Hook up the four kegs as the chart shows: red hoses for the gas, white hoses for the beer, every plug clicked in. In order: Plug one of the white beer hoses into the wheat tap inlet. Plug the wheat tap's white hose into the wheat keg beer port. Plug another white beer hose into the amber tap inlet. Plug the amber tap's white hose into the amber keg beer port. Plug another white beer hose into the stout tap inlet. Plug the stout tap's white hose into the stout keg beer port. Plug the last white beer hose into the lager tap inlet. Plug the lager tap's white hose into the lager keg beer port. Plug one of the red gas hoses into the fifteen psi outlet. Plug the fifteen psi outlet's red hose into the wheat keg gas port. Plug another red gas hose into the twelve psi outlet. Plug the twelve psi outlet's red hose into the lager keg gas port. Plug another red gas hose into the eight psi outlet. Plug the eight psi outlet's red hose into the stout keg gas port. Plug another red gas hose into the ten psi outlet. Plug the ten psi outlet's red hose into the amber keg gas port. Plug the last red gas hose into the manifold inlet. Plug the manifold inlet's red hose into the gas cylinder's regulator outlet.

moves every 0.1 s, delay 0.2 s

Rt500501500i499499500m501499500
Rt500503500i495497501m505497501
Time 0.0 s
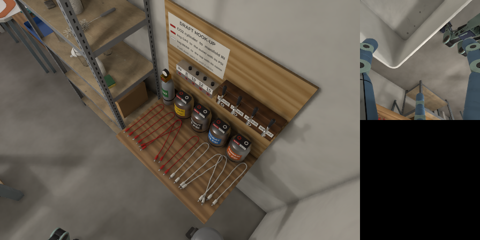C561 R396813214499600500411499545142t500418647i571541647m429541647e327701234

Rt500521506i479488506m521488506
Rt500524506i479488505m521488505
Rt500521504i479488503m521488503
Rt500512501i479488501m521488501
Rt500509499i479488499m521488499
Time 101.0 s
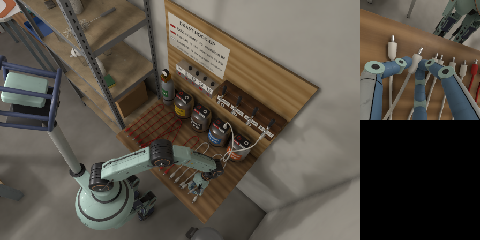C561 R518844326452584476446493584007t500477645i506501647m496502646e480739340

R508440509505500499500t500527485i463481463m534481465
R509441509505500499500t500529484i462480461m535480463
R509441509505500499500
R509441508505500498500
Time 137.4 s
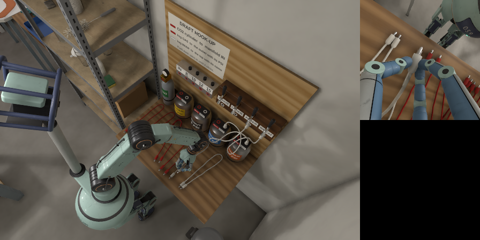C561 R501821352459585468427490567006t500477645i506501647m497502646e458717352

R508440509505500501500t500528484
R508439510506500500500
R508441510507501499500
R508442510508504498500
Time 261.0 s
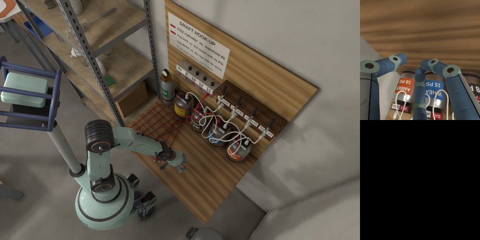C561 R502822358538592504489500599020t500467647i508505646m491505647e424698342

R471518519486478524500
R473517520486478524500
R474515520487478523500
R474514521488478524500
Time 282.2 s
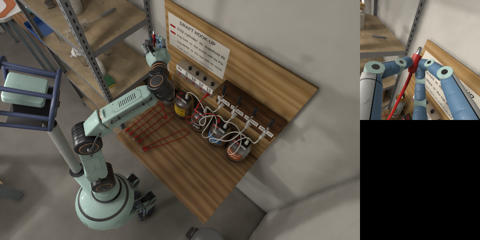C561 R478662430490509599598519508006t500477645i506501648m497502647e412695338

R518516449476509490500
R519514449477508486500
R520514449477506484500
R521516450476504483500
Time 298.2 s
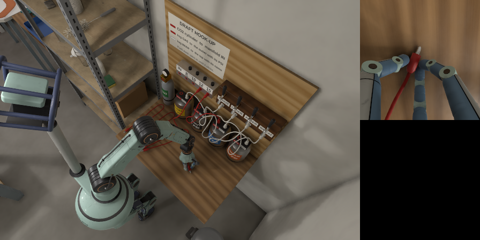C561 R511856360503592462403494479013t500471647i507503648m493503647e463727363

Rt500505498i490495495m509496495
Rt500513494i480489486m519489487
Rt500521489i471484475m528484476
Rt500522489i470484474m530484475
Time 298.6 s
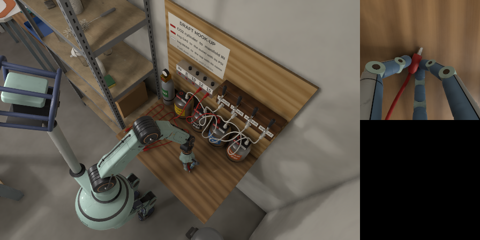C561 R511856360503592462403494479010t500475647i506502648m494503647e463727363

Rt500522489i470484474m530484475
hold
R500498500t500525487i467482469m533482470
R500487501t500529483i463480462m536480463
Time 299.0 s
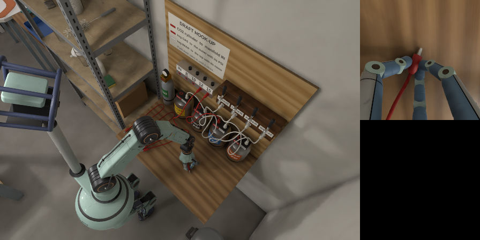C561 R511856360503592462403494479007t500476646i505501647m495502647e463727363

R498475504501501500500i463480461m537480462
R488470513502507501500t500529483
R477474522504514502500i463480461
R467484530505520503500
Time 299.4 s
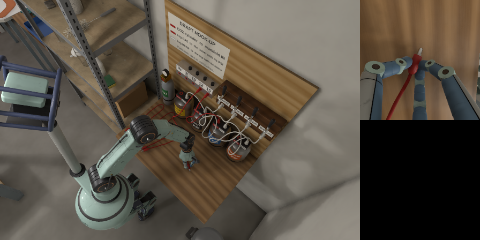C561 R511849361502593463402494480006t500477645i505501647m495502647e460724362

R460495537506524504500
R459500541506525505500
R460500544507524505500
R461498547507522504500
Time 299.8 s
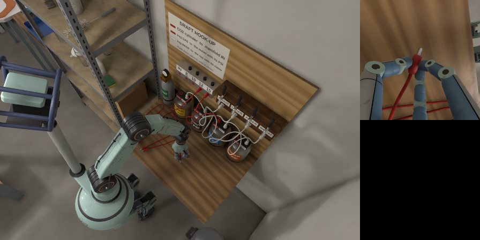C561 R495843375488595471401491510006t500477645i505502647m495502647e453718363

R462496549507522502500
R467493550506521499500
R471490550505521496500
R476486548505521492500
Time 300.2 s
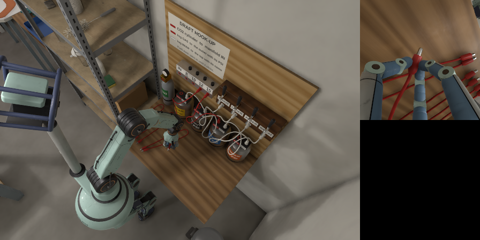C561 R479842396479597485410486540006t500477645i505502647m495502647e448717367

R481483545505520489500
R486479542505519487500
R490478539505518486500
R493478536505517486500
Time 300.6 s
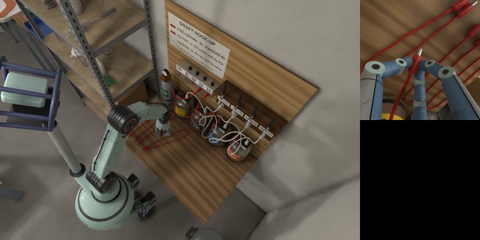C561 R470835416490599496424495565006t500477645i505502647m495502647e439713369

R494476535506517486500
R497476532507515486500
R499475532507514485500
R501475531508513485500
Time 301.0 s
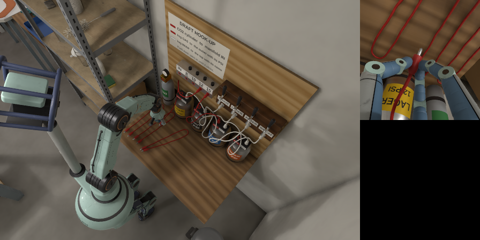C561 R467825432511599504442504582006t500477645i505502647m495502647e430709369

R504474531509512484500
R507472531510511483500
R510471531510510481500
R514469531511508479500
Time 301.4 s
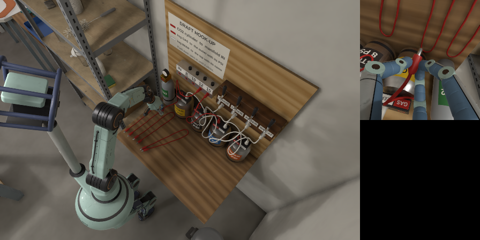C561 R469814446536593511460505591006t500477645i505502647m495502647e424707370

R518467531511506477500
R522465530511504476500
R527467529511503477500
R537478524507502485500
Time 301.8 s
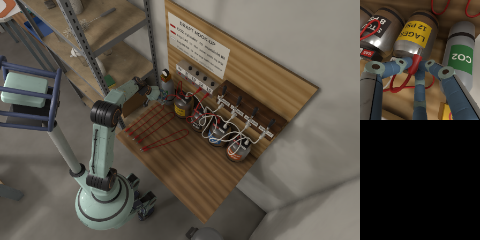C561 R477799460564575519471501596006t500477645i504502647m495502647e421708373

R544491519503500493500
R541497513501500497500
R530498508
R516499503
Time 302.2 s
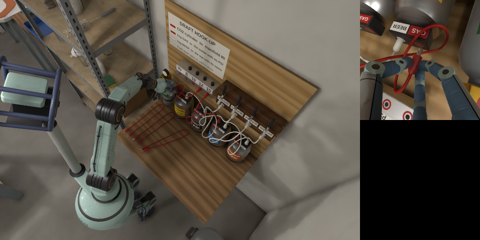C561 R493791470576560524472498596006t500477645i505502647m495502647e423713379

R506500501
R501500500
hold
R500501500
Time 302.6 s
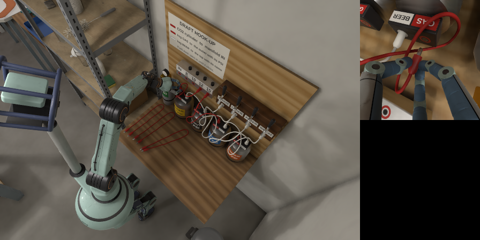C561 R499791471577559524472497596006t500477645i505502647m495502647e426716382

R501504500
R502508501501500500500
R503510501501501501500
R503510501
R502508501
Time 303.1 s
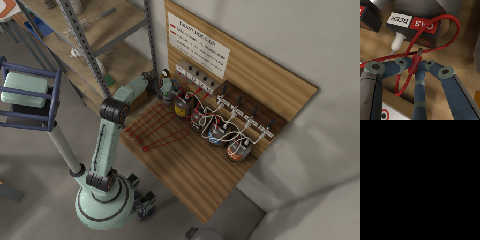C561 R500793472577559524473497596006t500477645i505502647m495502647e427716382

R501505500
R500504500
R500504500
hold
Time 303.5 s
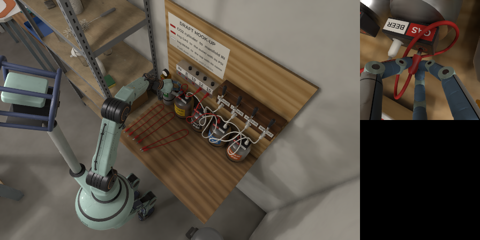C561 R500796472577560523473496596006t500477645i505502647m495502647e428718384

hold
hold
R501504500
R501507500
R500509500
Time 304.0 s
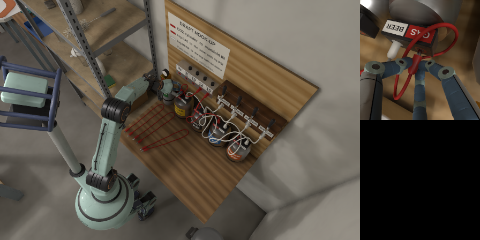C561 R500796472577560524473496596006t500477645i504502647m495502647e428718384

R500511500
R501510500
R501511500500500501500
R502512500
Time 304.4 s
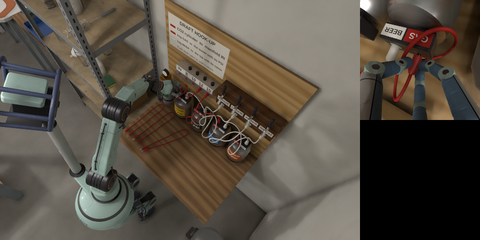C561 R500798472577559524473496596006t500478645i504502647m495502647e428719385

R502512500m538479461
hold
R501508501
hold
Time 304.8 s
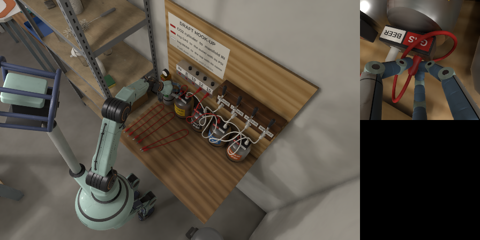C561 R500800471577559524473496596006t500478644i503503646m494503647e428719385

hold
R501506500
R501504500
hold
R501504500
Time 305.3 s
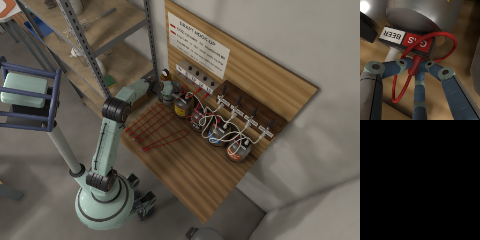C561 R500800471577560524473496596006t500478644i503503646m494503647e428719385

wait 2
Rt500492500i494496494m508496494
Rt500482500i505502500m498502500
R501504500t500483499
Rt500487501m499502500
Rt500501501i506503502
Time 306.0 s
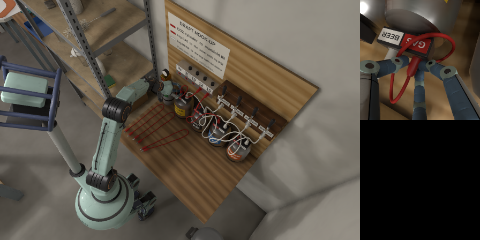C561 R500801472576560524473496596016t500467644i505503645m492504647e428719385

Rt500507501i508503503
Rt500508501i511504504
Ri513504505
Ri515504505
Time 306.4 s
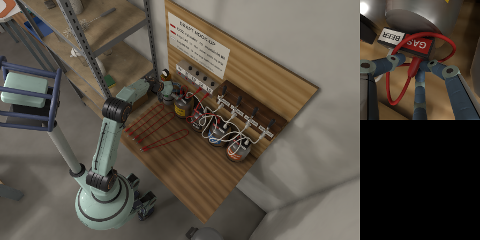C561 R500800472576560524473496596019t500466645i506505645m491505647e428719385

Rt500501500i517504506m501499499
Ri518504507
Ri518503506m501498498
R498502500i518503506
R490496498m500498499
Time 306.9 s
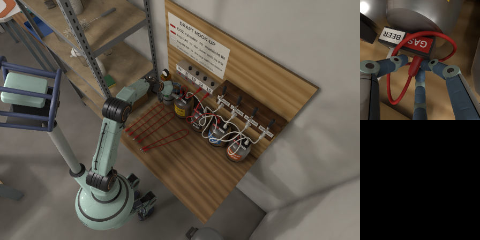C561 R500800471576560524473496596018t500469645i508505646m492505647e428719385

R479487494i518503505
R467479490i514502503m499497501
R459472488i499500499m500500501
R455470486t500498501i488498497m500501501
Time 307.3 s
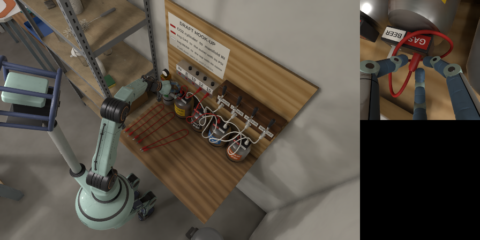C561 R496797470576560524473496596024t500469645i519507651m492504646e426717383

R454470483i486498496
R455476475t500498501m500501500
R455482467i495499498
R457490461499501503500t500499500
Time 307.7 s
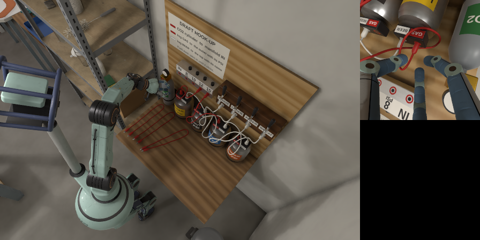C561 R478785464577560524473496596022t500468646i514506649m491504647e418707372

R460500462499502507500
R464517471497503516500
R468532480495504524500
R472539486492503527500
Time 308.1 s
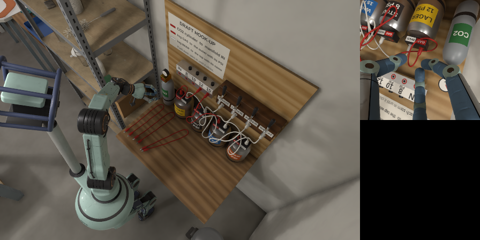C561 R459781449574563523474495596020t500467646i509505647m491505647e413700357

R474541486490501527500
R477542484489498526500
R480542481487496525500
R485540479486493524500
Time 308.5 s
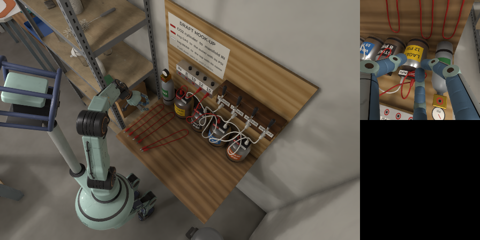C561 R446797441548587513479497598020t500466646i509505647m491505647e413699357

R488538478486491523500
R491537477487489523500
R492536476488488522500
R493534476490487522500
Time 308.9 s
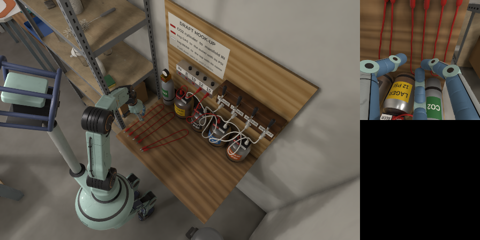C561 R438814431515599497470508595020t500466646i509505647m491505647e417702363

R494533476491487523500
R495533475492487524500
R495532476493487524500
R495533479495488522500
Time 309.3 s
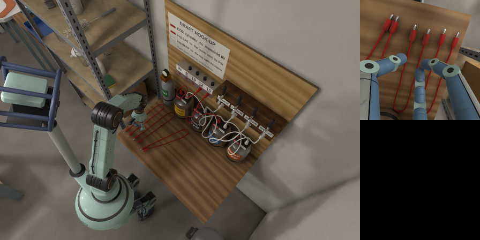C561 R433829420484597481450509586020t500466646i509505647m491505647e424708372

R496534483497490518500
R498532490499494511500
R499527496
R500515498
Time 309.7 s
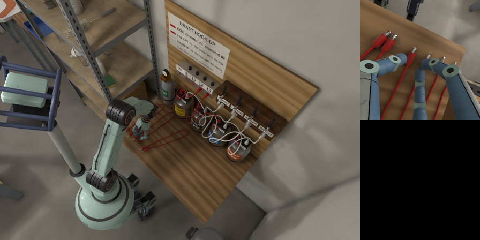C561 R431843410458585468435496576020t500466646i509505647m491505647e435720383

R500504499
hold
hold
R498505503
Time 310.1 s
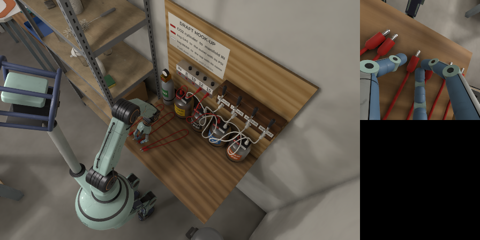C561 R430850409456584468434494575020t500466646i509505647m491505647e438725386

R496510506
R497512505
R499511502
R500509500
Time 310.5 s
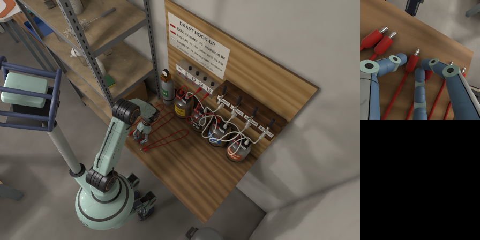C561 R429853410456584467434494575020t500466646i509505647m491505647e438727388

R500507500
hold
hold
Rt500504501i495497500m503498501
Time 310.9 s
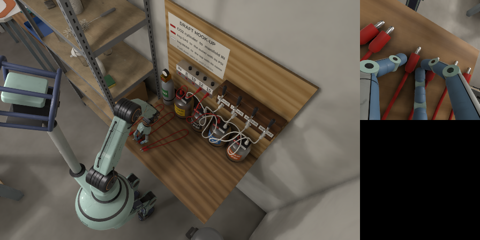C561 R429856411456584467434494575019t500467646i509505647m493505646e438729390

R500503500
Rt500505500i495497499m503498500
Rt500506500
hold
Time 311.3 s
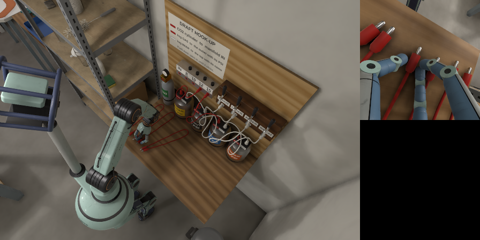C561 R429856411456584467434495575015t500468647i507503648m494504647e438729390

Rt500506500
Rt500506500
Rt500507500
Rt500504500
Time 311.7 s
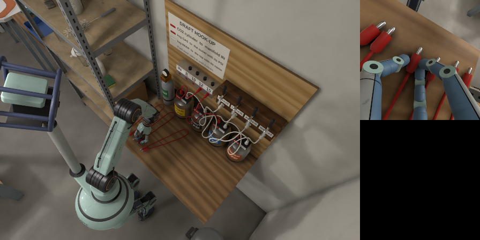C561 R430856410457584467434495575012t500472647i507503648m494503647e438729390

Rt500510496i486493492m512494493
R499503501501501501500t500519491i476488482m522488483
Rt500525488i469484474m529484475
R499502500t500523488
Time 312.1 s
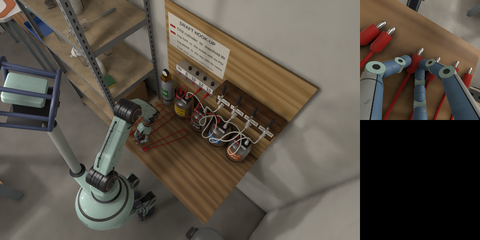C561 R429856411457584467434495575009t500475647i506502647m495502647e438729390

R500500500t500526486i467482469m532482470
R502489503t500530483i463480463m535480464
R505474506t500527485i465481466m533481467
R508459508501500500500t500521490i470484475m528484476
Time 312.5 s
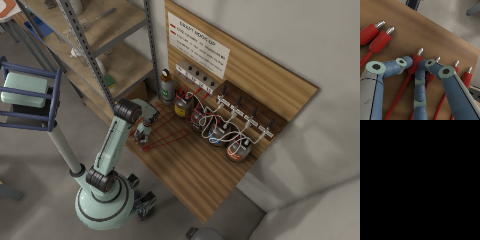C561 R430856411456584467434494575006t500477646i505502647m496502646e439729390

R510450509t500522489i469484473m529483474
R510444509502499501500
R508441508502499501500t500526486i466482468m532482469
R507439507502500501500t500528484i464481463m535480465
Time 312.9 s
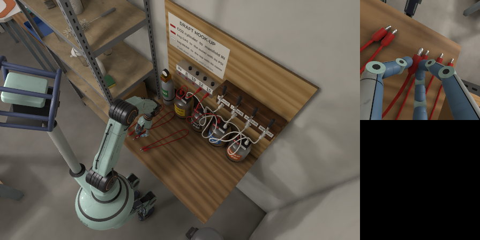C561 R433838415456584469434493575007t500477645i505502647m496502646e436721383

R507439506502500501500t500530483i463480461m536479463
R507439506503499502500
R507440505503499502500t500529483
R508440504502499502500
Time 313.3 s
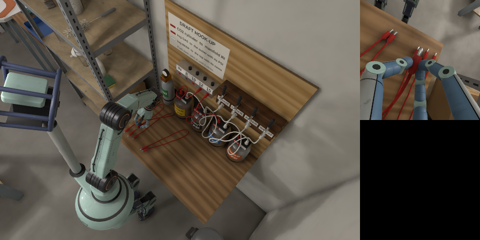C561 R436811418455585472434489574006t500478645i505502647m496503646e431711372

R508439504502499502500
R509440504503500502500
R511440504504501501500
R515442505505503500500
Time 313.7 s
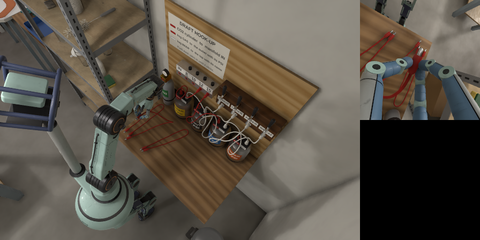C561 R440785420454585476433485573006t500478645i505502647m496503646e427705364

R519443507506507499500
R522447509505515498500
R523452510503523498500
R521458510502528499500
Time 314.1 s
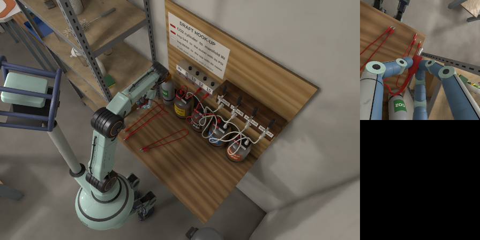C561 R447760423454588487439479577006t500478645i505502647m496503646e426703360

R519463510500532499500
R516467509499534500500
R515469509499535501500
R515472508499535501500
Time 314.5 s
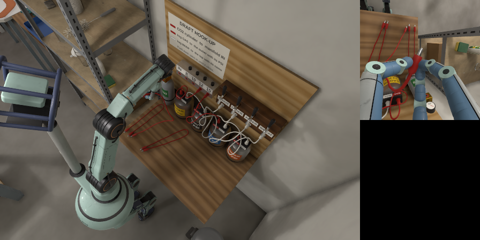C561 R456743428455589507476480595006t500478645i505502647m496503646e429703358

R515475509499534501500
R515480510499533501500
R518484512500534501500
R520489514500534500500
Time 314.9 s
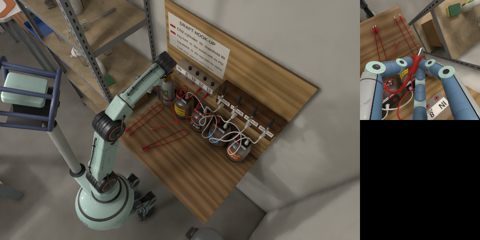C561 R462731432463589527527482595006t500478645i505502647m496503646e429702355

R522493515500535499500
R523498516501534498500
R525501518502535498500
R526504518502534497500
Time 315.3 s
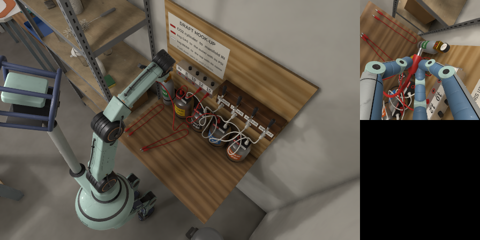C561 R472727439481589541570483570006t500478645i505502647m496503646e428702354

R525506518503533496500
R524509518504533496500
R523511517504533497500
R520515514503531497500
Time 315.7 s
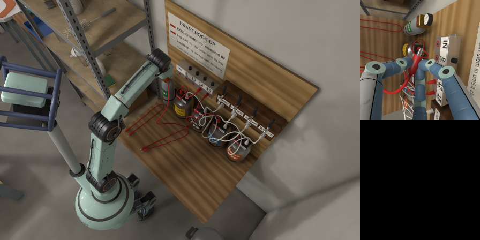C561 R484729447507588547594478526006t500478645i505502647m496503646e426701354

R518520512503530497500
R514524509503529497500
R512528507502528498500
R510530506502528498500
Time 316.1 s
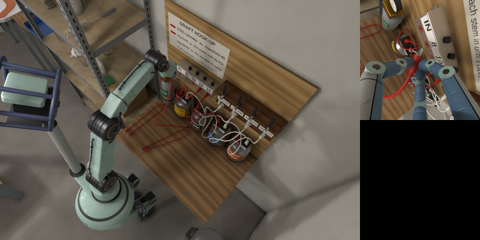C561 R493736453532585542595474481006t500478645i505502647m496503646e425701356

R509532505503526498500
R508537505503521498500
R508540506502515498500
R506536506501508498500
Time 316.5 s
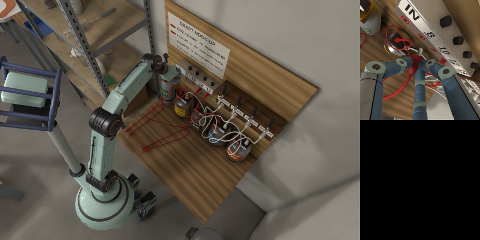C561 R498749455548583529579474444006t500478645i505502647m496503646e424703360

R504529504500503499500
R501516502t500527485i464481465m534480466
Rt500521490i470484474m528483475
R500501500t500520490i471484475m527484476
